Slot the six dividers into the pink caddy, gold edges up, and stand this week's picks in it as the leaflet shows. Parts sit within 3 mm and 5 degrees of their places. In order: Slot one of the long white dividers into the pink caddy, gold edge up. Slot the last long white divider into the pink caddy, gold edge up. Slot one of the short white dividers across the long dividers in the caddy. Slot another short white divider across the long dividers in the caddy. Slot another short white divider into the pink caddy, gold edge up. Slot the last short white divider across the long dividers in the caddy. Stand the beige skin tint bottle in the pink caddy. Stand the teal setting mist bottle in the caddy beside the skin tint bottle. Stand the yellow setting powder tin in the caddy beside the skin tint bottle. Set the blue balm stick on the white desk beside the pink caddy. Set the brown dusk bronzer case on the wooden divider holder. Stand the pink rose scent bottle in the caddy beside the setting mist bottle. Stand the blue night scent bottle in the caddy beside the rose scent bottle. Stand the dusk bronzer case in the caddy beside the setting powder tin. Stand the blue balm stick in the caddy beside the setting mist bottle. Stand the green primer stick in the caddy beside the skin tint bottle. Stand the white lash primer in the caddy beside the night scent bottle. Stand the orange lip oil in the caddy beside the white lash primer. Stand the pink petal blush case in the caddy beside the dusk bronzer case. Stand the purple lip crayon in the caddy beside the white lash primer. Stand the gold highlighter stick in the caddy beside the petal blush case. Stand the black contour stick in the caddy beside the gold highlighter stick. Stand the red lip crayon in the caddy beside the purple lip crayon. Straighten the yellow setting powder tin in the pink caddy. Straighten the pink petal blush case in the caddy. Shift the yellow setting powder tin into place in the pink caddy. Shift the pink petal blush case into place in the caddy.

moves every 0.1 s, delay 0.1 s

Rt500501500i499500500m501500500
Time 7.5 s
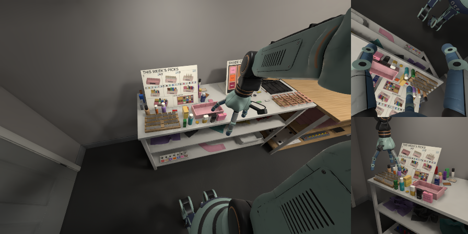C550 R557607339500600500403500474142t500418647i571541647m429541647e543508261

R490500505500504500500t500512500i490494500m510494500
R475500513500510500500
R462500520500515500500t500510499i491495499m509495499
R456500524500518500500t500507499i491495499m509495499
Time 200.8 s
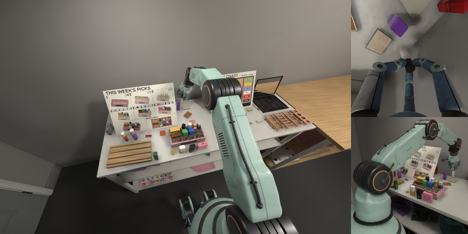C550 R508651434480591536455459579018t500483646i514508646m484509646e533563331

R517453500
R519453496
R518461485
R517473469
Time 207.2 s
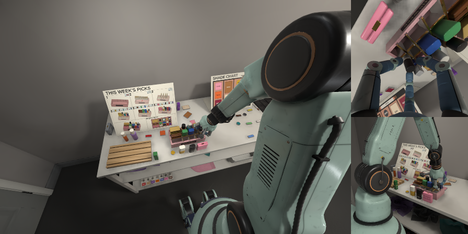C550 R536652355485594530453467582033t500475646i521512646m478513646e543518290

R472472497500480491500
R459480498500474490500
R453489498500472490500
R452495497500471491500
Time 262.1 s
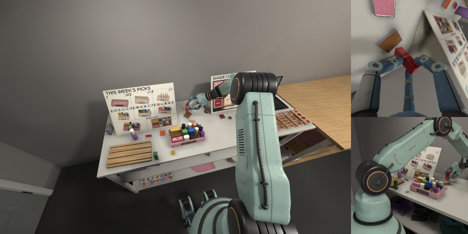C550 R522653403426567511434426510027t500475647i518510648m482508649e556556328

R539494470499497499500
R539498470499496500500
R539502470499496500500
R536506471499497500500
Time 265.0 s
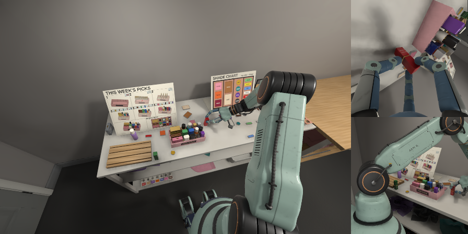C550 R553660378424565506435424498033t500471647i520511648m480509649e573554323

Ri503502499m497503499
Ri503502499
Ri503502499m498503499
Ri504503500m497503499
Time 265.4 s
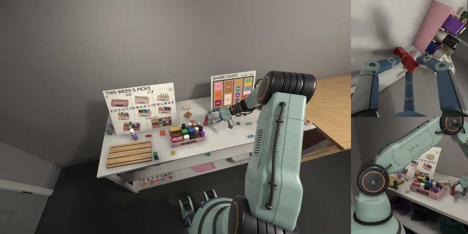C550 R553660378424565506435424498039t500470647i523513647m477512648e573554323

Ri504503500
Rm496502500
Rm497502500
hold
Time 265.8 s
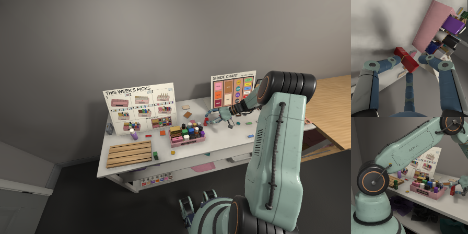C550 R553660378424565506435424498045t500470647i527516647m474515647e573554323

hold
R500491500
R500483500
R500482499
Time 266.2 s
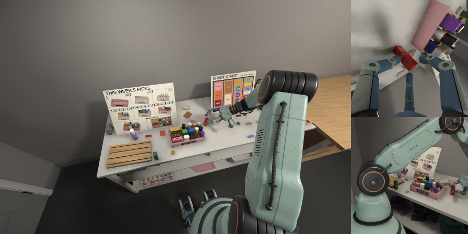C550 R553658378424565506435424498047t500470647i528516647m472516647e573553322

R500486499
R500492500
hold
hold
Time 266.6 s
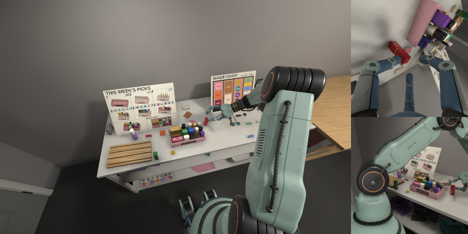C550 R553653378424565506435424498047t500470647i528516647m472516647e572549320

hold
R499498500499500492500t500503499i496498499m504498499
R498496500498499484500t500511496i486492495m514492495
R497495500498499478500t500504499i495497499m505497499
R498495500498499475500t500511496i486492494m514492494
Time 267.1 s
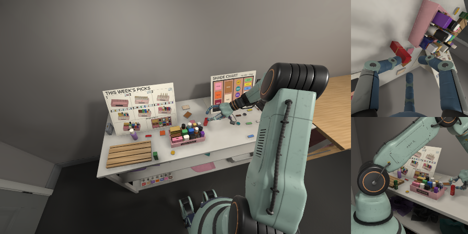C550 R552652378429570506430429499043t500472646i526515646m474515646e568545318

R498495500498499474500t500495502i505503502m495503502
R497496500498500474500i506503503
R497495501498500475500
R498496500498499477500
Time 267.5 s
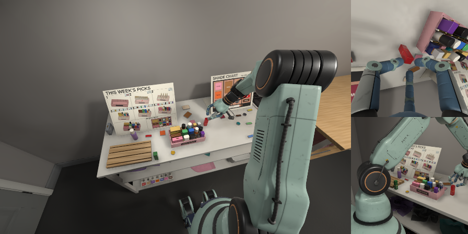C550 R553651378463593502407463499032t500475645i520512645m480512645e557535312

R498497501498499483500
R498498501499500489500
R500499501500500493500
R500500500500500496500
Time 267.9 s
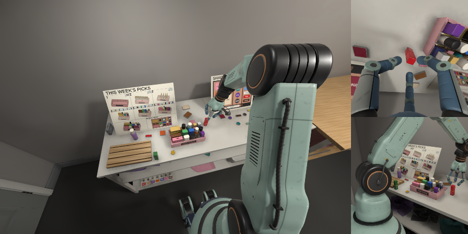C550 R552649378488599500401488499039t500472646i524513647m476514646e550533310

hold
hold
hold
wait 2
R500511501500498500500
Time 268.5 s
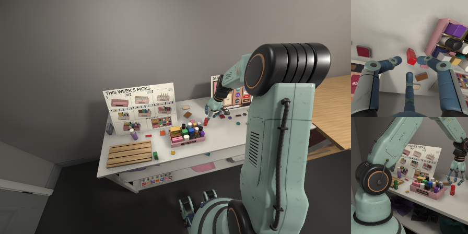C550 R552649378491600500400491499039t500472646i524513647m476514646e549532310

R499521502500497500500
R499521502
R500515501500499500500
R500509499
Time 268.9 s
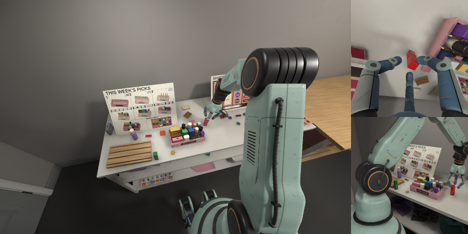C550 R552656379491600500400491496039t500472646i524513647m476514646e549536313

hold
hold
hold
Rt500503501i498499501m502499501
hold
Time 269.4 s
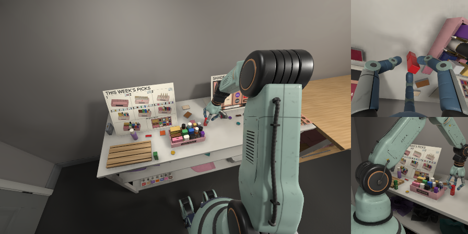C550 R552658379491600499400491496039t500472646i524513647m476514646e549537314

hold
Rt500503501i498499501m502499501
Rt500503501i498499501m502499501
Rt500503501i498499501
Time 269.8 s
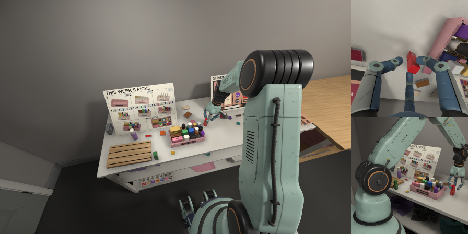C550 R552658379491600499400491496033t500476648i522512648m478513647e549537314

Rt500504500i497499500m502499500
Rt500505499i496498499m502499500
Rt500506499i496498499m502499500
Rt500506499i496498499m502498500
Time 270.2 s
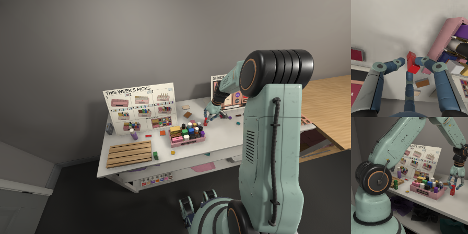C550 R552658379491600499400491496026t500481648i518511648m480512648e549537314

Ri497498499m503498500
Ri497498499
R500497500500501500500i497498500
R500484500500506500500m503500500
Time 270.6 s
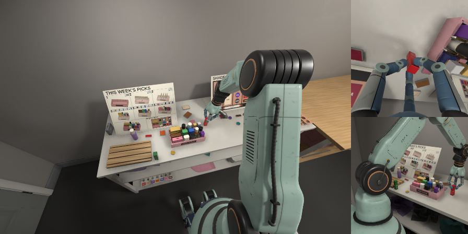C550 R552658379491600500400491496020t500486647i517509648m481510648e549537314

R499470499500513499500m504500500
R497462495499521499500i497500499
R495459491499528499500m504499499
R491461485500531499500
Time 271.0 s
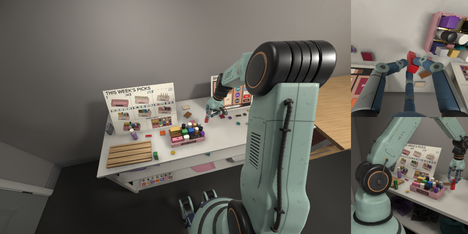C550 R551645378492600501402492520020t500486647i517508648m482511649e548531309

R487465479500531499500
R483473473499530500500
R480482469499530500500
R478490466500531500500
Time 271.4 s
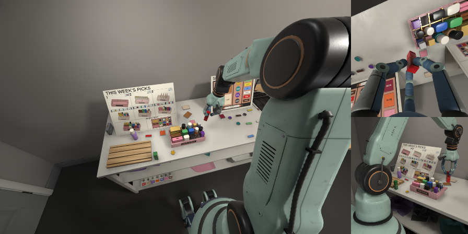C550 R545631368495600504421493562020t500486647i517508648m482510649e545520294

R477496464500531500500
R477499465500530501500
R478500467500529501500
R483500474500523501500
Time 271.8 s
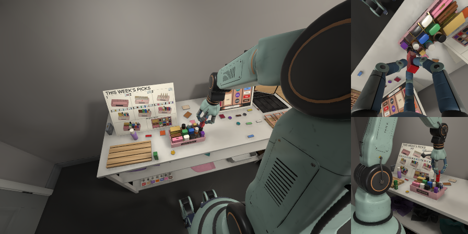C550 R535629353497600507457492590020t500486647i517508648m482510649e542514280

R488500482500516501500
R494500490500508500500
R498500496500503500500
hold
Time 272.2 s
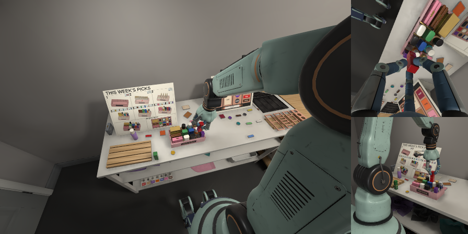C550 R531629346498600509476491597020t500486647i517508648m482510649e541511273

hold
hold
hold
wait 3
R499501501500504498500
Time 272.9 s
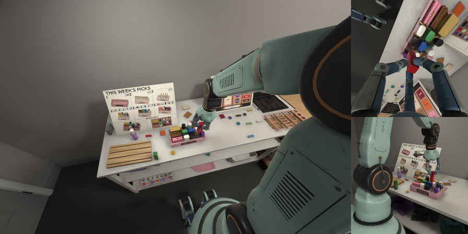C550 R531629346498600508476491597020t500486647i517508648m482510649e541511273

R498504501500506496500
R498514501500504497500
R499524501
R500529500
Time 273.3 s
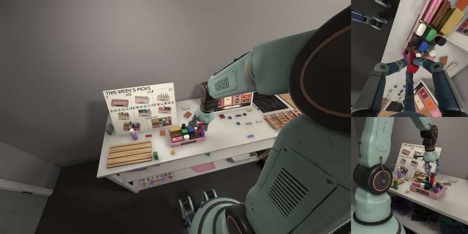C550 R530633346502600508482492598020t500486647i517508648m482510649e540512276

R500529500
R500529500
R500527500
R500521500
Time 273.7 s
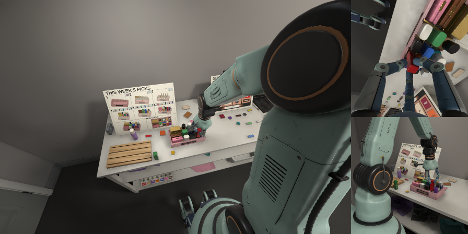C550 R530646346502600508482492598020t500486647i517508648m482510649e539516285

R500516500
R500508500
hold
hold
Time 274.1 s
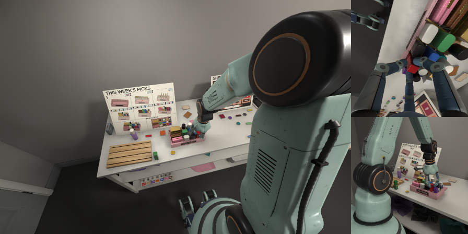C550 R530651346502600508482492598019t500486647i517508648m482510649e538518290

hold
hold
Rt500497500i502501500m498501500
hold
Rt500497499
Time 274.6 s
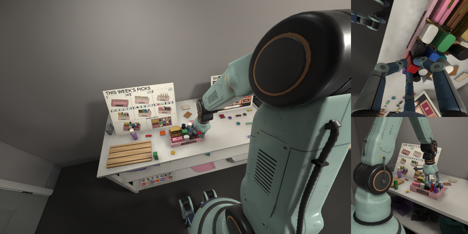C550 R530651346502600508482492598020t500486647i517509648m482510649e538518290

Rt500497500i502501500m498501500
Ri502502500m497502500
Ri503502500m497502500
hold
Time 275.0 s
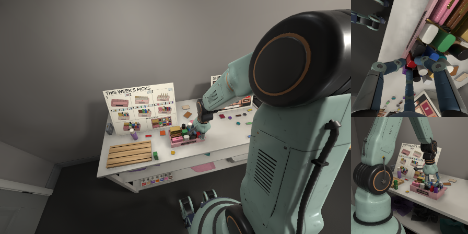C550 R530652346502600508482492598027t500482647i520510648m479512649e538518290

Ri502502500m498501500
Ri502502500m498501500
hold
Ri502502500m498501500
hold
R500499500i502502500m498501500
R500491500i502501500
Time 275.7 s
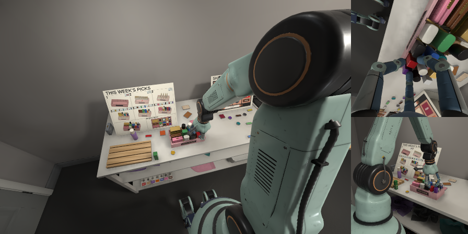C550 R530651346502600508482492598034t500481647i524514649m475514649e538518290

R500484500i502501499m498501499
R500483499
R500486499i500500499m500500499
R500492500i499499499m501500499
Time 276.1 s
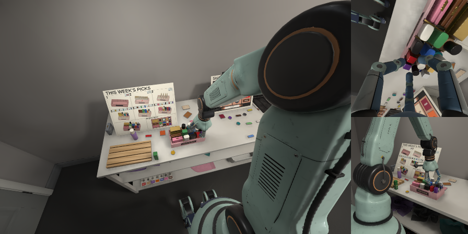C550 R530645346502600508482492598036t500481647i526515648m474515648e538516286

R500497500m502499499
hold
hold
R500486500t500490500
R498472499t500478500i510506500m489506500
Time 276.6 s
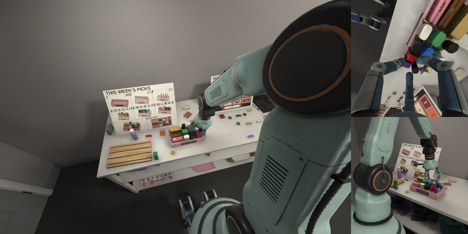C550 R530644346502600508482492598035t500481647i525514647m475514647e539515284

R491467496499500500500t500468500i521512500m479512500
R483470493498500501500t500464500i529517500m471517500
R476475491497500501500t500463499i533519499m467519499
R473479490t500472500i528516499m472516499
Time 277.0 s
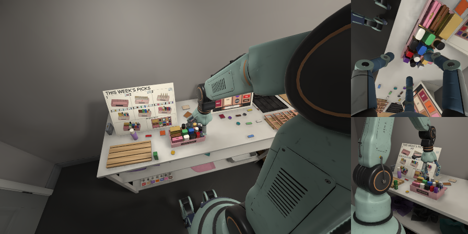C550 R527633345502600508482493598073t500454648i538522647m462522648e540512275

R471482489497500500500
R470483488497500501500t500492499i508505499
R469484489497500501500t500495499
R470485489497500501500t500498499
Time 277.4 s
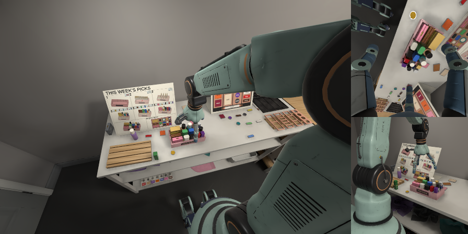C550 R514623339501600504482497598142t500420647i571541647m429541647e539510270

R475487490
R481490492498500501500
R488494496
R495497498
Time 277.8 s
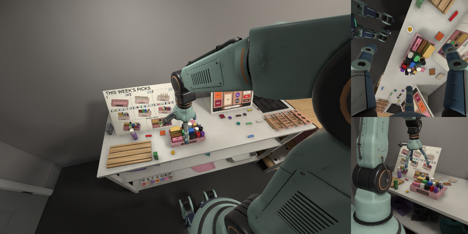C550 R503617335501600500482500598142t500418646i571541646m429541647e539510269

R498499500
hold
hold
hold
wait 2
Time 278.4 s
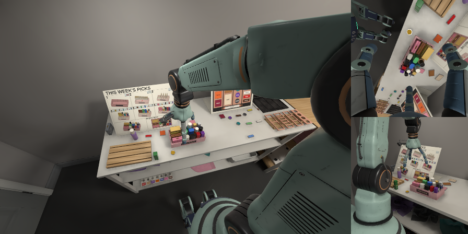C550 R501616335500600500482500598142t500418646i571541646m429541647e539510269

hold
Rt500504500i496498500m504498500
Rt500517505i482489506m519489506
Rt500517505i479488506m521488506
Rt500516503i479488504m521488504
Ri479488502m521488502
Rt500507500i479488500m521488500
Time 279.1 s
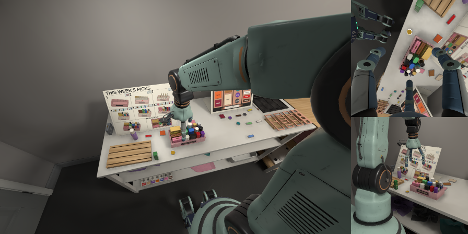C550 R501616335500600500482500598105t500436651i551530652m449529652e539510269

Rt500508499i479488498m521488498
Rt500509498i479488496m521488496
Rt500511498i482489496m519489495
Rt500512497i484491496m516491496
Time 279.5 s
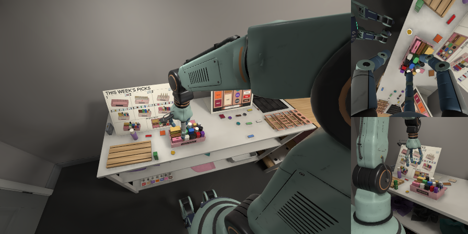C550 R501616335500600500482500598059t500447650i526515651m474515651e539510269

Rt500509497
Rm505497498
R500502501t500501499
R498511510
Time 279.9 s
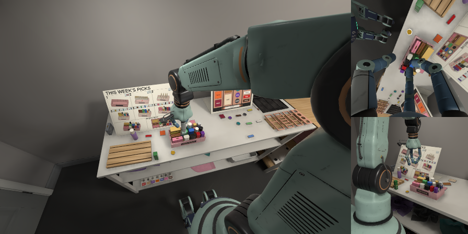C550 R501616335500600500482500598028t500459647i511507647m489506647e539510269

R495521521500499500500
R493527527500498500500
R493528529
R494530528501498500500
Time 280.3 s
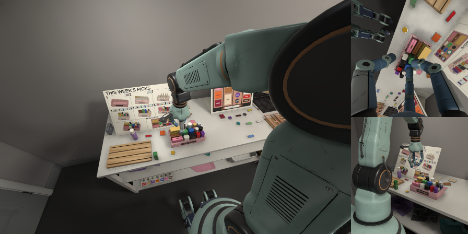C550 R499624342500600500480501598027t500459646i511506647m490506646e534513278

R494531527501498500500
R494533524500498500500
R495534521
R496528513501499501500
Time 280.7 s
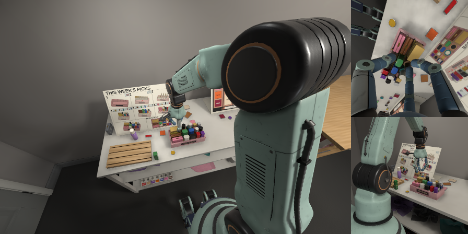C550 R497638354501600499478501597027t500459646i511506647m490506646e527521292

R498521506
R500512502
R500506501
hold
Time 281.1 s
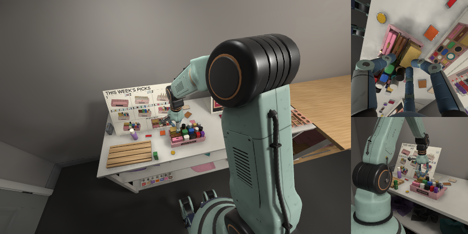C550 R496647358500600500477500597027t500459646i511506647m490506646e525527299

hold
hold
hold
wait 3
R500505500
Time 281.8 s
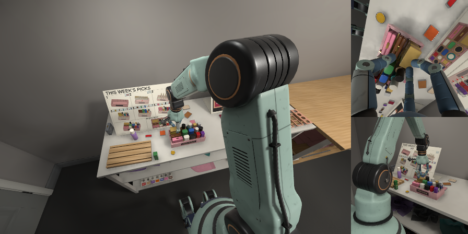C550 R496648358500600500477500597027t500459646i511506647m490506646e525527299

R500509500
R500508500
R500505500
R500503500
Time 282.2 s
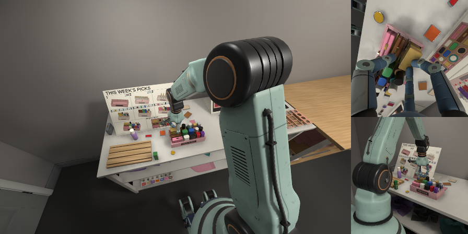C550 R496651358500600500477500597027t500459646i511506647m490506646e524528300

R500503500
hold
Rm499501501
R500502499
R499502498i501501501m498502502
R499502498i501501502
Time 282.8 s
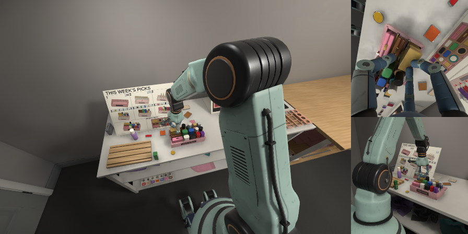C550 R495651358500600500477500597027t500459646i510506646m490506646e524528301

R499502498i502501502m498502502
R499503498
hold
hold
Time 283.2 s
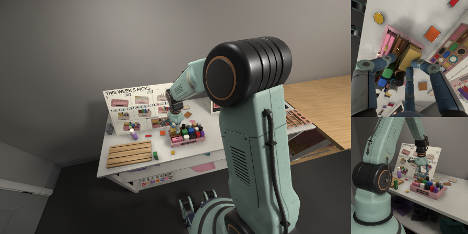C550 R495651357500600500477499597027t500459646i509506647m490506647e524528300

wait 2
R500502500
hold
R500501499
R500500497i501499499m500499499
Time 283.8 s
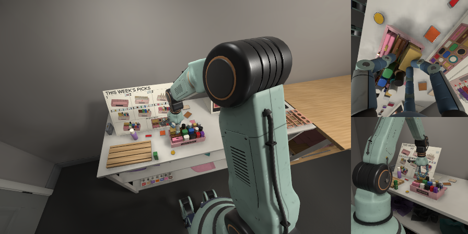C550 R495651357500600500477500597027t500459646i509506647m490506647e524528300

R502497489i502499498m500498498
R505494480i501499498
R508494473i500501500m500499500
R508499470m500501501
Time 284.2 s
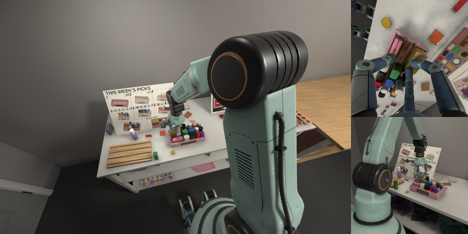C550 R497649351500600500477500597027t500459646i511505645m490505645e525525297

R506505476
R504508483
R503506491
R501503496
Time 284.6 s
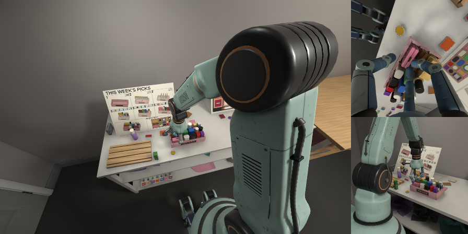C550 R499651342500600500477500597027t500459646i511506646m490506647e527521292

R500501498
R500500499
hold
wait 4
R500504500
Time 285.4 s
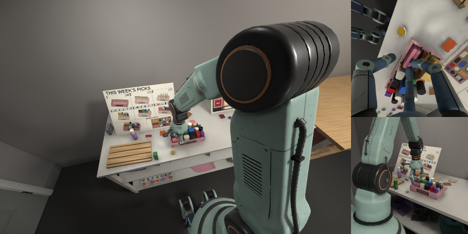C550 R499651341500600500477500597027t500459646i510506646m490506647e527521292

R500507500
R500507500
R500505500
R500503500
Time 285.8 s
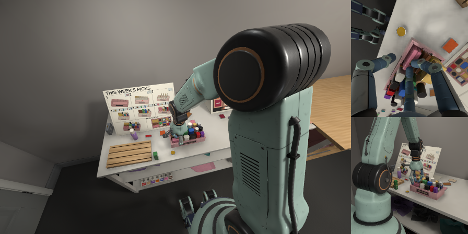C550 R499654341500600500477500597027t500459646i510506646m490506647e526522293

R500502500
hold
R499501499m499500500
R498501499i499499501m499501501
R498501499m498501501
